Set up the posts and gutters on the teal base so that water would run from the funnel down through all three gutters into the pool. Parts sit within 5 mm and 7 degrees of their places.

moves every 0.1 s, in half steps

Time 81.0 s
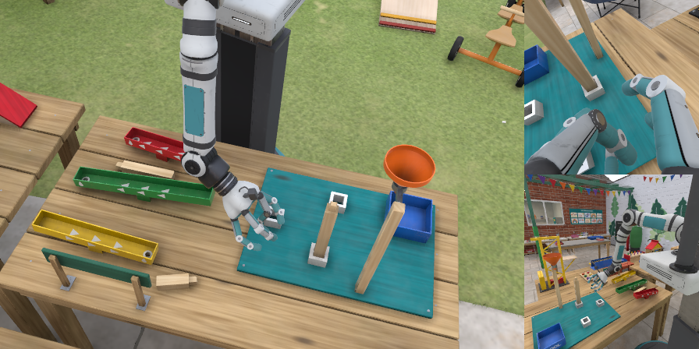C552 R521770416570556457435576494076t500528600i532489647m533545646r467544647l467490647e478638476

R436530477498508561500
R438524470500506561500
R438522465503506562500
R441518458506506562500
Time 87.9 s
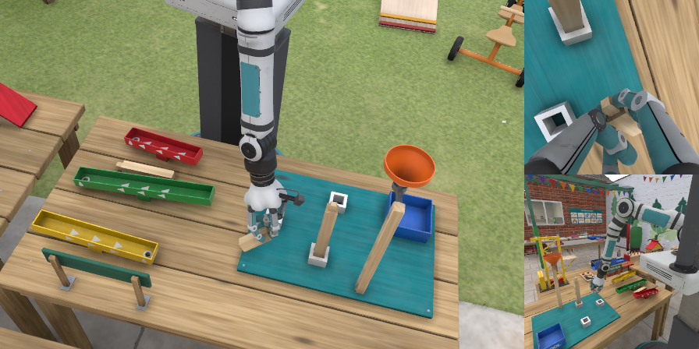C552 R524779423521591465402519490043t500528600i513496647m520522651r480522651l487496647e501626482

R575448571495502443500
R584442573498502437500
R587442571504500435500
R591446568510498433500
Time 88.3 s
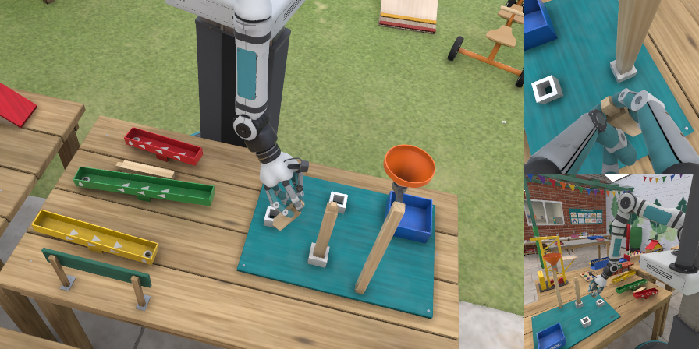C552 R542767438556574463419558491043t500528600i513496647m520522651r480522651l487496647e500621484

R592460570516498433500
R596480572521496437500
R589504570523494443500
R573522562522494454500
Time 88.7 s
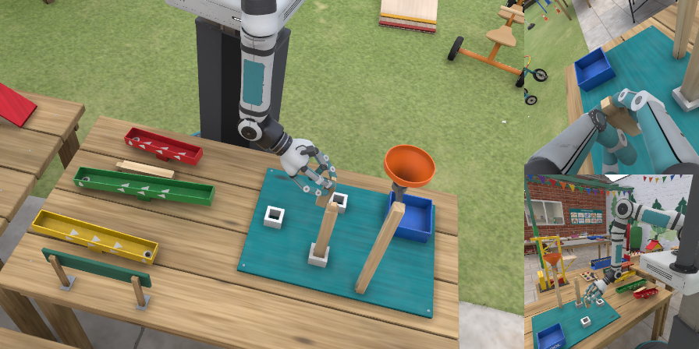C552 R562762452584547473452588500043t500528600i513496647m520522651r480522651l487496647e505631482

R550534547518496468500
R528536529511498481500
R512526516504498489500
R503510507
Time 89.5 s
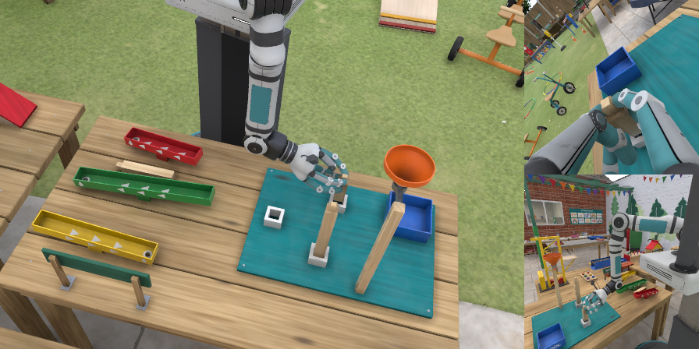C552 R570769459592534479467594508043t500528600i513496647m520522651r480523651l487496647e510646480

R502502503
R502504503
R501506502501498502500
R500510503
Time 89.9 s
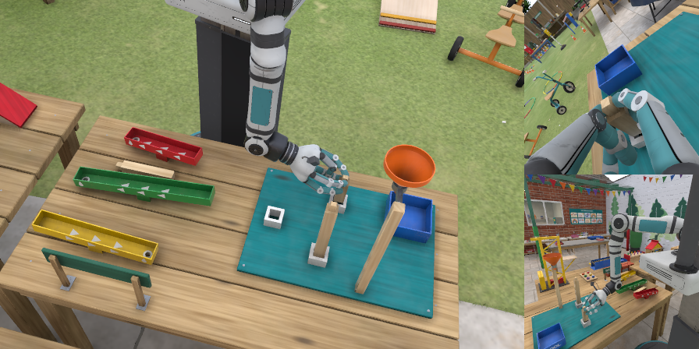C552 R571770459592535480466594508043t500528600i513496647m520522651r480523651l487496647e510647480

R500514503
R500518503
R500520503
R500522503
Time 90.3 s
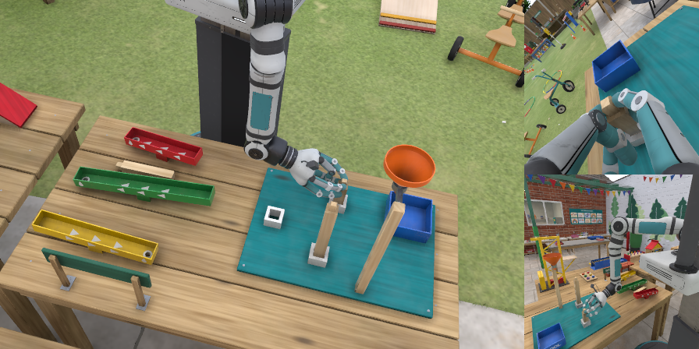C552 R571775459592535480466594508043t500528600i513496647m520522651r480523651l486496647e510651479

R498522501
R498518501
R498514504
R500506503
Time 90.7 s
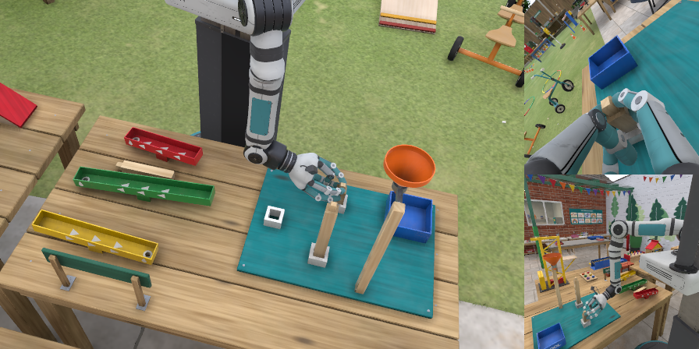C552 R571779459592535480466594508043t500528600i513496647m520522651r480523651l487496647e510655479

R500502503
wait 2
Ri508497500m509512502r491512502l492497500
Rm512517503r488517503
Ri508498500m512517503r488517503l492498500
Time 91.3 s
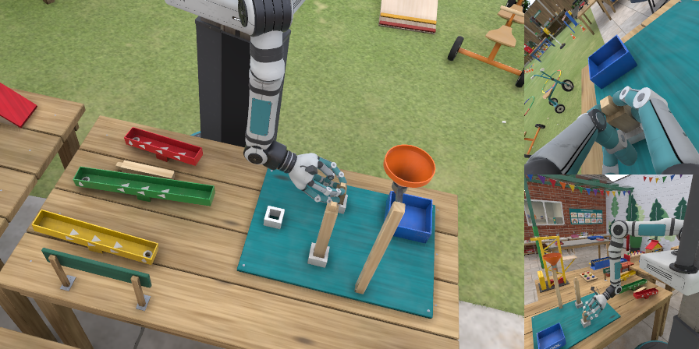C552 R571779459592535480466594508056t500528600i517494647m526530653r475531653l483494647e510656479

Ri508498500m509515501r490514501l492498500
Ri508498499m504508498r496508498l492498499
Ri508497499m503508497r497508497l492497499
Ri509497500m503507497r497508497l491497500
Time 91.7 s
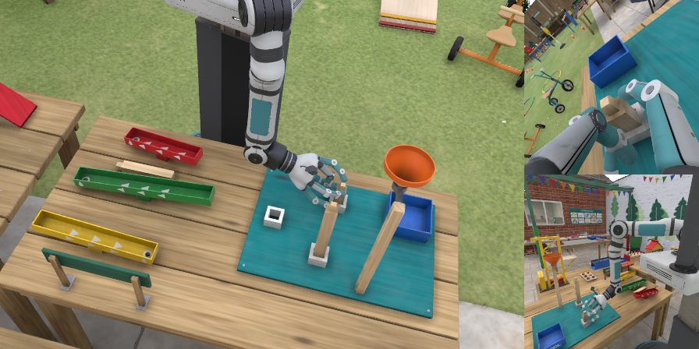C552 R571779459592535480466594508076t500528600i526492646m533544653r466544652l474492646e510655479

Ri511496500m504507497r496507497l489496500
Ri512496501m504507497r496507497l489496501
Ri511496500m505508496r495508496l489496500
Rm505508497r495508497
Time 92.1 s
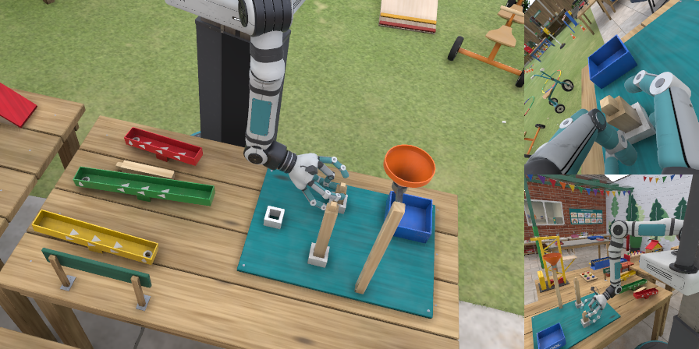C552 R571779459592535480466594508089t500528600i539487647m538552649r462552649l461487647e510655479

hold
R495496504
R477486506
R452474510
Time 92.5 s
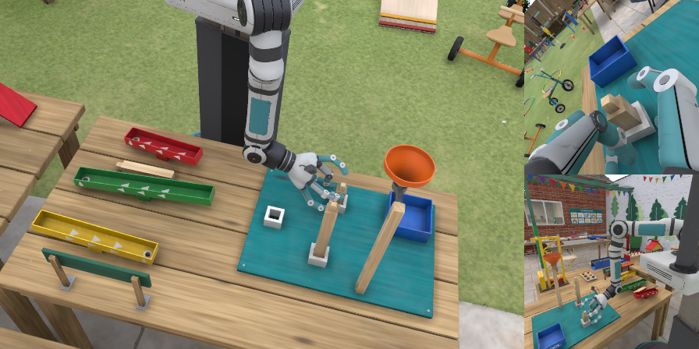C552 R569778460592535480466594508097t500528600i543486646m541557647r458558647l457486647e509654479

R422470508505494506500
R400472506513488513500
R385470500516484520500
R381468498518484526500
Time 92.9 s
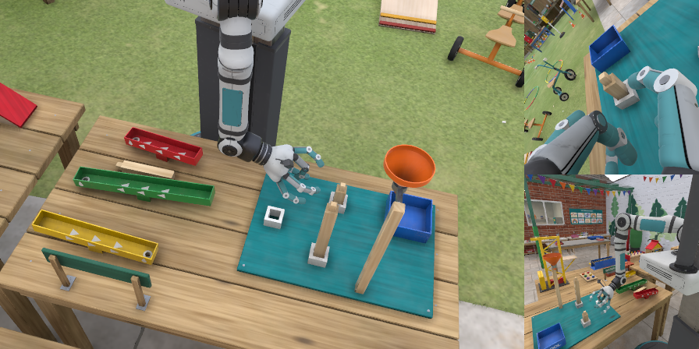C552 R549772461589543489458590513097t500528600i543486646m542557647r458558647l457486647e492643476

R378466498515486529500
R378468501512488531500
R376472502509492534500
R377476503508494535500t500500499
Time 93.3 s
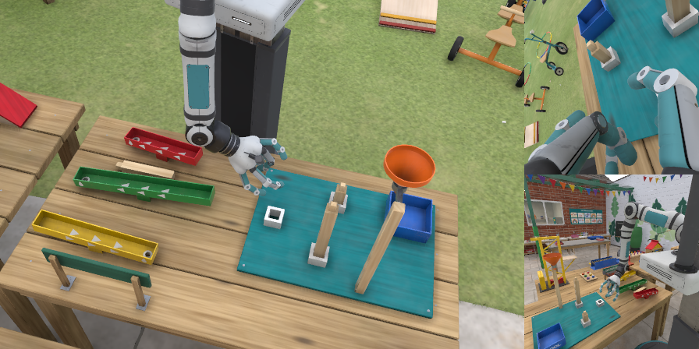C552 R523767461578562500438577516097t500528600i543486646m542557647r458558647l457486647e475627479

R376482505505496535500
R376490505503498536500
R376496505502498534500t500500501
R376500502499500534500t500500501
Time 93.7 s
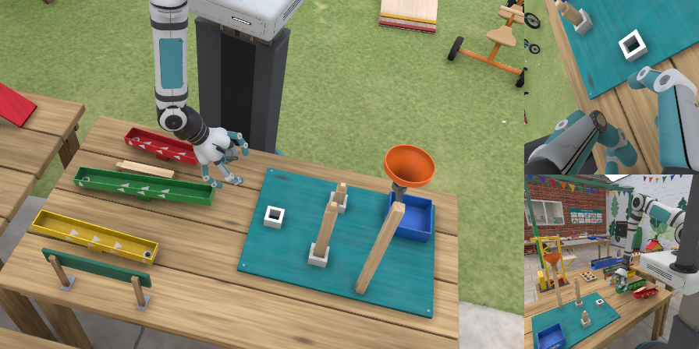C552 R496765462561579503421559517097t500528600i543486646m542557647r458558647l457486647e464617486

R375502500499502534500
R375504498498502532500
R375508498497502531500t500500499
R376512499495502529500
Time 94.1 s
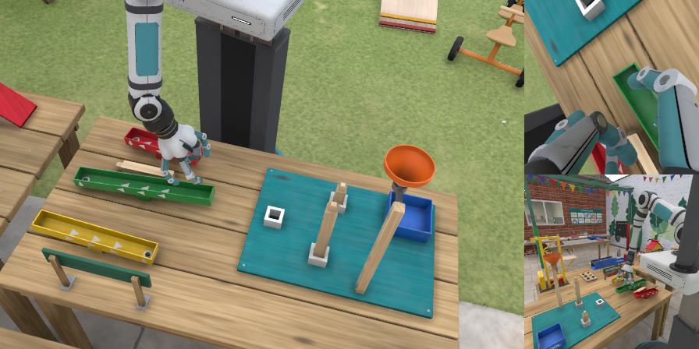C552 R470767461542591501410541517098t500528600i543486646m542557647r458558647l457486647e454612491

R378514501494502528500
R382518503494502525500t500500501
R398526504496504521500t500500501
R421534504495502517500
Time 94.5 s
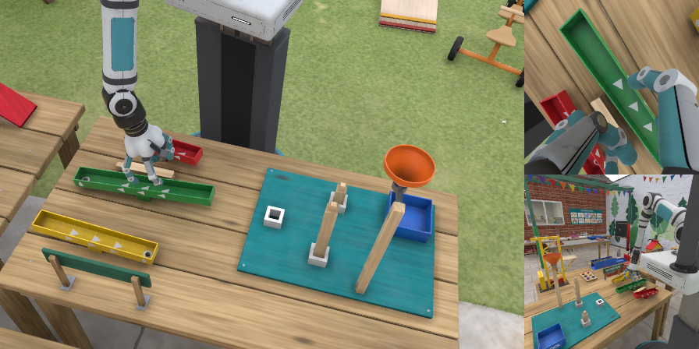C552 R445771462526597497405526518097t500528600i543486646m542557647r458558647l457486647e445614494

R451534503496502511500
R475530504t500500499
R491518502500500503500
R497506502
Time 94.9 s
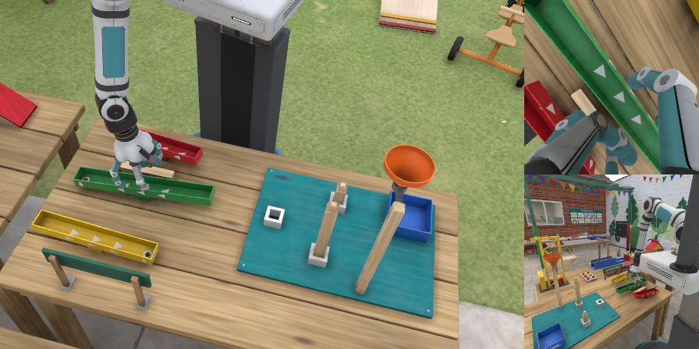C552 R438777462521598495404522518098t500528599i543486646m542557647r458558647l457486647e441619493

Rt500500501
Rt500500501
R501502502
R501516502501500502500
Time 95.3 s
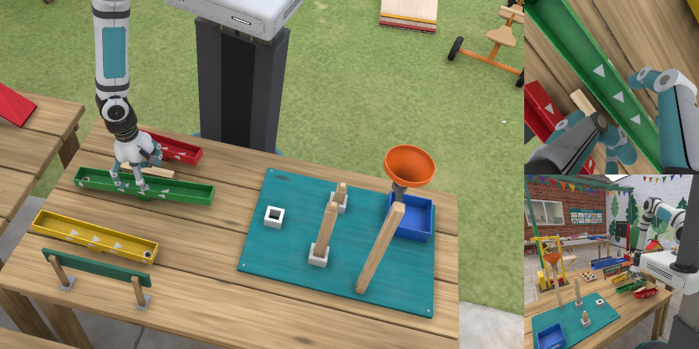C552 R438778462521598495404521518097t500528600i543486646m542557647r458558647l457486647e441619493

R500530500t500500499
R500540500
R501542502
R500534503t500500501
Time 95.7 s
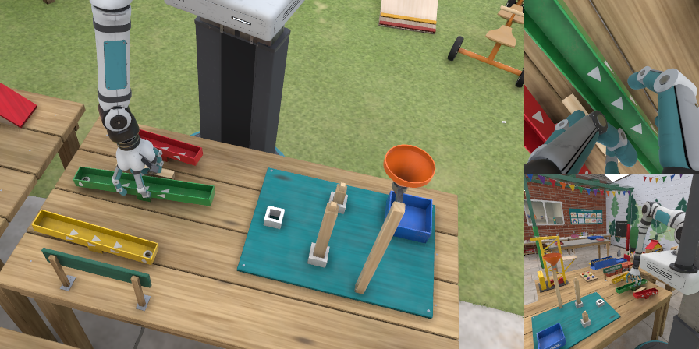C552 R438786462520598496404521518098t500528599i543486646m542557647r458558647l457486647e440627490

R500522503t500500501
hold
hold
Rt500500499
